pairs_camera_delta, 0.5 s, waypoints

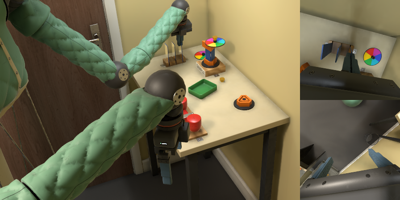R 55 148 974, 11 81 57, 24 -58 78, 110. L 154 -293 2067, 5 69 72, 94 -28 21, 2. Base. Camera 1072, -11 -81 -57

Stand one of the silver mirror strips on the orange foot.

L: position x=-5 y=-33 z=-30 rotation rx=-0.1 ry=-0.2 rz=-0.1 grip=-2 | base forward=+0 left=+0 turn_left=+0.0
